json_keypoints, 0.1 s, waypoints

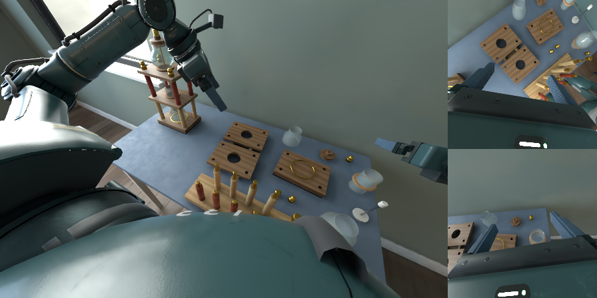R 550 -247 249, 84 14 -52, 17 -99 1, 110. L 429 247 320, 32 -38 -87, -76 -65 0, 110. Base. Head 30 49. Camera 97 39 534, 57 32 -75, 49 -87 0
{"right": {"points": [449.0, -264.1, 311.0, 539.0, -182.7, 248.5, 561.4, -310.8, 249.3]}, "left": {"points": [390.4, 293.1, 423.4, 379.4, 205.1, 319.7, 478.7, 289.0, 319.4]}, "base": [0.0, 0.0, 0.000], "head": [0.516, 0.852]}

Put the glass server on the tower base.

{"right": {"points": [448.6, -264.7, 311.5, 538.6, -183.3, 249.1, 561.0, -311.3, 249.8]}, "left": {"points": [390.0, 292.4, 423.4, 379.0, 204.5, 319.6, 478.3, 288.4, 319.4]}, "base": [4.9, 7.4, 0.008]}
